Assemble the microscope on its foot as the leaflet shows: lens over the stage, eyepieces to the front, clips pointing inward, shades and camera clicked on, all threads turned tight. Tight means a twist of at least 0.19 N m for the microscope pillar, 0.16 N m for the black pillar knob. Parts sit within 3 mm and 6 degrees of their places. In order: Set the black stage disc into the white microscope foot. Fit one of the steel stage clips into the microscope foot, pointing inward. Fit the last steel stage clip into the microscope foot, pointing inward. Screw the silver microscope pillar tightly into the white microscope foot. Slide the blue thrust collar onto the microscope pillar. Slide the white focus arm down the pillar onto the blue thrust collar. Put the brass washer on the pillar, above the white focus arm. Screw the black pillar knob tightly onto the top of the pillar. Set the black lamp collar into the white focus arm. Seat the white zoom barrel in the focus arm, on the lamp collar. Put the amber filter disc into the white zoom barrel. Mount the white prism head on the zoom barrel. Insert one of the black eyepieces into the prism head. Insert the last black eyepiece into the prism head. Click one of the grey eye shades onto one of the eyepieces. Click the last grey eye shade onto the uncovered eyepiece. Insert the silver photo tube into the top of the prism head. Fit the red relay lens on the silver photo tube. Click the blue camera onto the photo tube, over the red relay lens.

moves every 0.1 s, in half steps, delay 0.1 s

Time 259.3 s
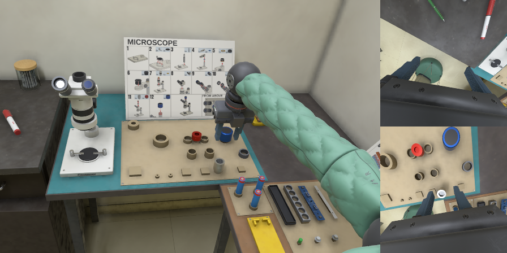C536 R548645439497599510599501517048e583589312 L358609402500600500590500543110e249589347

R576542549486500495500
R559552541491500496500
R540558527493500498500e463522552
R519548512
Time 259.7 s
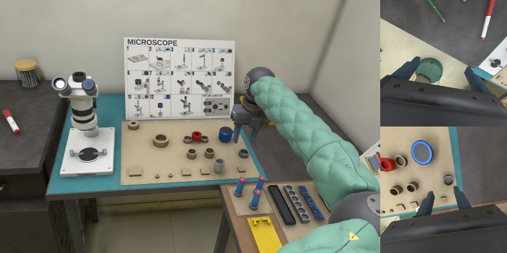C536 R563656448499600501599501517048e577593322 L358609402500600500590500543110e249589347

R505528503
R498512499
hold
hold
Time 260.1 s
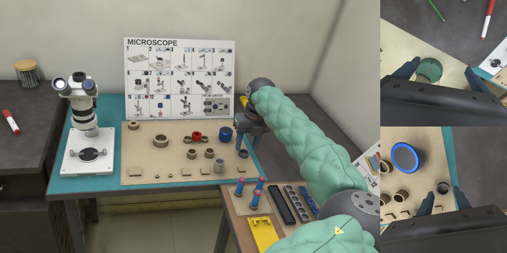C536 R565663449499600500599501517048e576594323 L358608401500600500590500543110e249589347

hold
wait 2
R497494497
R495494497
R495494497
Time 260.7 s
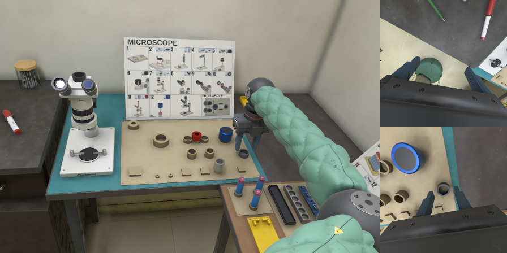C536 R564663449500600500599500517048e576594323 L358609402500600500590500543110e249589347

hold
hold
R498508499
R497518497
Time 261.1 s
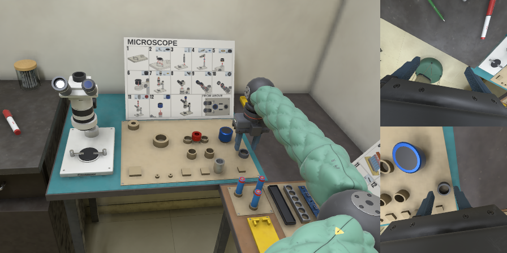C536 R564663449500600500599500517048e576595323 L358609402500600500590500543110e249589347

R497522497
R497520497
R497510497
R498500499
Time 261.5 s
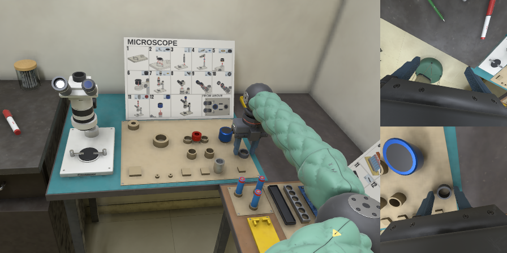C536 R564668449500600500599500517048e576597323 L358609402500600500590500543110e249589347

hold
R498496499500500498460
R500496498500500498460
R500496498500500500460
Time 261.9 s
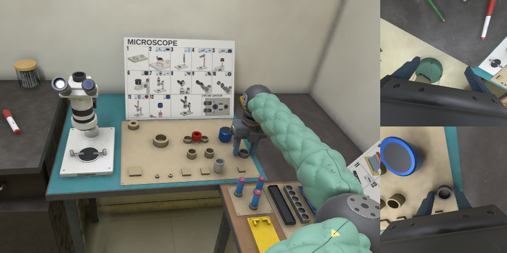C536 R564668449500600500599500517048e576597323 L358609401500600500590500543110e249589347

R499496496500500500460
R497496497500500500490
R498496499500500500490
R498496499500500500490
hold
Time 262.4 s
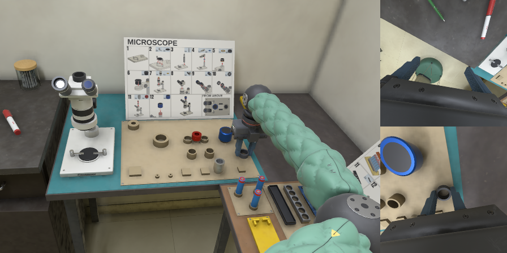C536 R564668449500600500599500517034e576597323 L358609402500600500590500543110e249589347

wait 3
R498484499
R493468498502500500500
R477450489506500501500
R456436482509500502500e509480487
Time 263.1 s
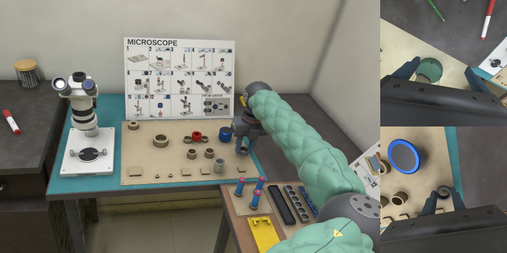C536 R562663449500600502599500517034e577595321 L358609402500600500590500543110e249589347

R438428474511500503500e512478483
R427428470513500503500e513480478
R423430471515500503500
R423432471515500504500
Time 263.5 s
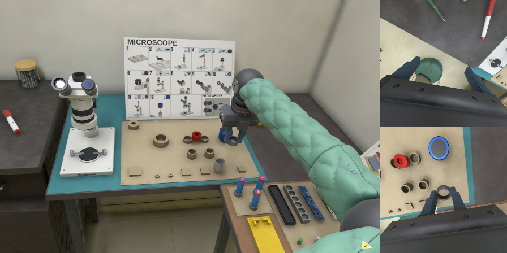C536 R549650444499599511599499517034e581590315 L357609401500600500590500543110e249589347

R425432471514500505500
R423430469514500505500
R423432469515500504500e504484491
R423430469515500504500e502482493
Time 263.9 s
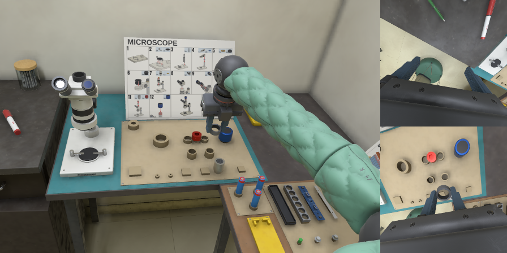C536 R531634437496597524599500517034e585586308 L358609402500600500590500543110e249589347

R420430468515500503500e498482500
R421434470515500503500
R418436468515500504500
R416438467515500504500
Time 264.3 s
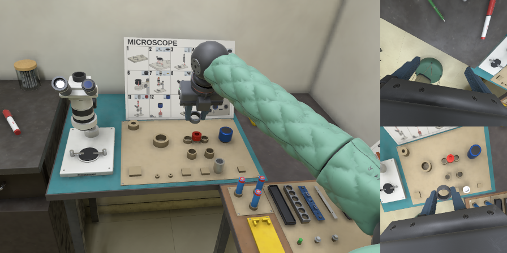C536 R513619430494593535599501516034e586582306 L358609402500600500590500543110e249590347

R418442467517498504500
R416442467517498504500e491484515
R413444466517500504500e488484519
R413448466517500504500e483482525
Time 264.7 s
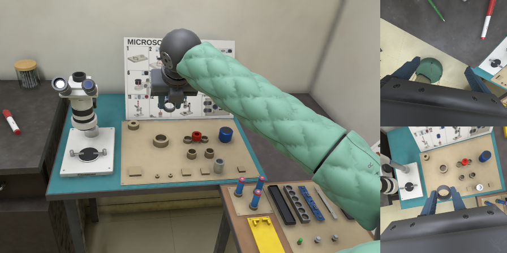C536 R494607423491588548599501517034e585579307 L358608401500600500590500543110e249589347

R411452466517500504500
R409450466517500504500
R409452465517500504500
R413454464517498504500
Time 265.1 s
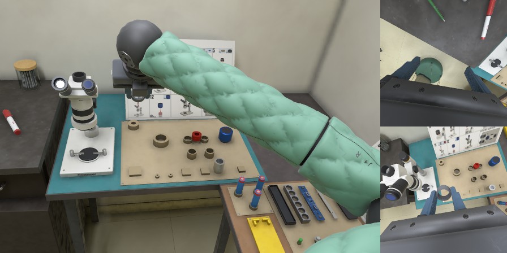C536 R477598417489581558599501517034e583576310 L357609402500600500590500543110e249589347

R411454464517498504500e474478537
R411456466517500504500
R420472483515500503500
R430492501513500503500
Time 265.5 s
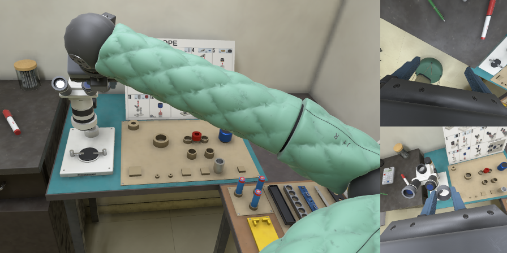C536 R456589410487572568599501517034e576570320 L357608401500600500590500543110e249589347

R458508514509500502500
R483514516
R498508509
hold
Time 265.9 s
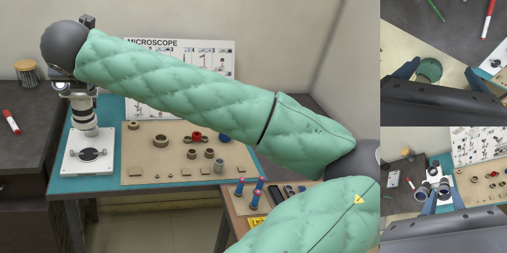C536 R450591414487569571599501517034e572571325 L357609402500600500590500543110e249589347

hold
hold
hold
hold
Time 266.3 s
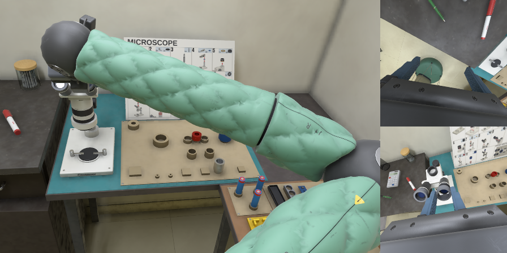C536 R450591413487569571598501517034e572571325 L357609401500600500590500543110e249589347

R502498500
R504498499
R503498497
hold
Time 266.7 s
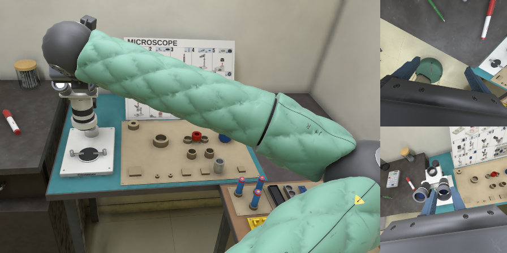C536 R451592414487569571598501517034e572572325 L357609402500600500590500543110e249589347

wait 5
R500498500
R498500500498500500500
R499502502
R499502502e494500508
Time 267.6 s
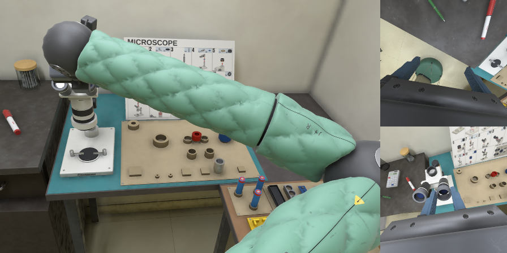C536 R450592414486569571598502517034e572572325 L357609402500600500590500543110e249589347

R500502502
R500502502
hold
hold
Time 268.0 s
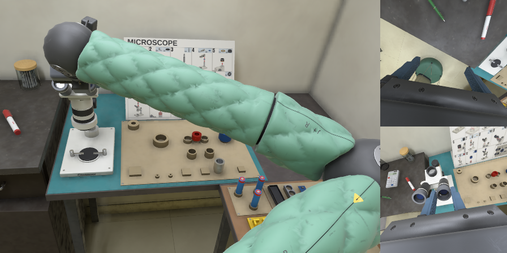C536 R450593415487569571599502517034e572571326 L357608401500600500590500543110e249589347

hold
R500498498
R501494494
R502492491
R502490489
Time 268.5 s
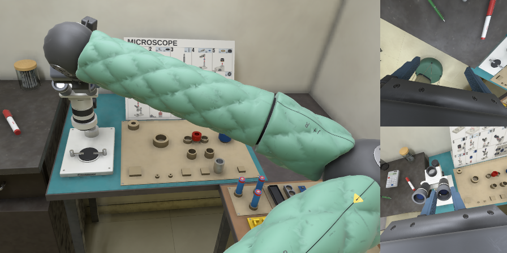C536 R450592415486570570598502517034e572571325 L357609402500600500590500543110e249589347

hold
R501494496
hold
hold
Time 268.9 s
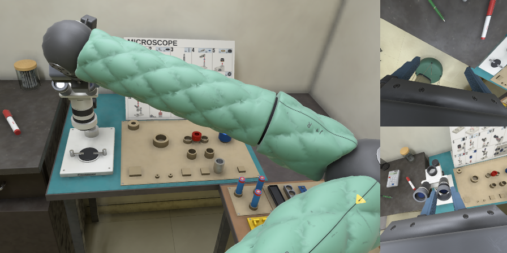C536 R451591414486570570598502517034e572571325 L357609402500600500590500543110e249589347

hold
hold
hold
hold
hold
R499496496
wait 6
R502500500
R501502504
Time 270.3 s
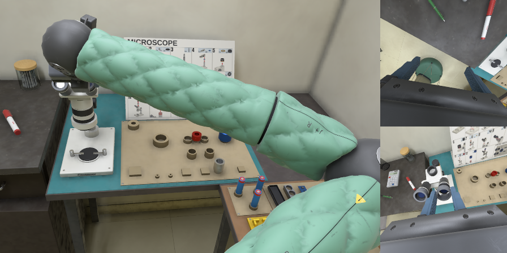C536 R450591414486570570598502517034e572571325 L357609402500600500590500543110e249589347

R501502504
R500502502
R499502502
R499502502
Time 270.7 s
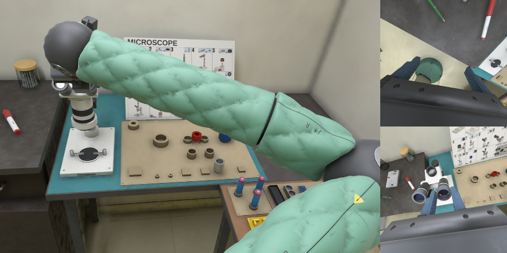C536 R450592415486570570598502517034e572571325 L357609402500600500590500543110e249589347

hold
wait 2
R500500500
R499504504
R498506507
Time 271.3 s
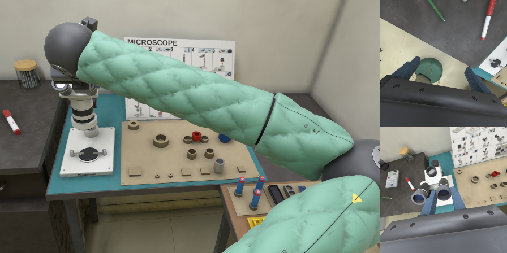C536 R450593415486570570599502517034e572572326 L357609401500600500590500543110e249589347

R498508509
R497512511
R497516513
hold
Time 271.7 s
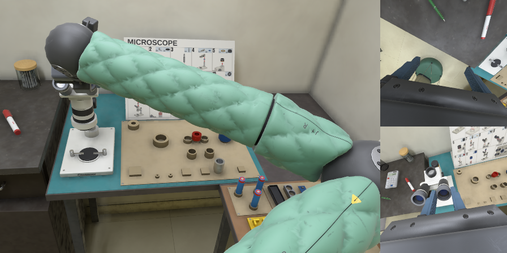C536 R450593416487569571599502517034e571572326 L357608401500600500590500543110e249589347

R497516511
hold
hold
R495512505
R496508501
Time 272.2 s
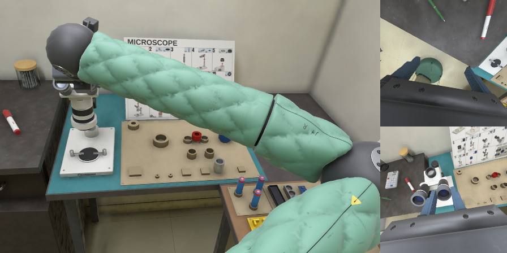C536 R450593416486569571598502517034e571573326 L357609401500600500590500543110e249589347

R498504499
R499500494
R500496492
R500492490
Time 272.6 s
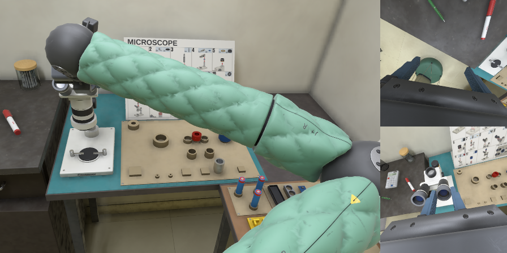C536 R450593416486569571599502517034e572573326 L357609402500600500590500543110e249589347

R500492490
hold
hold
hold
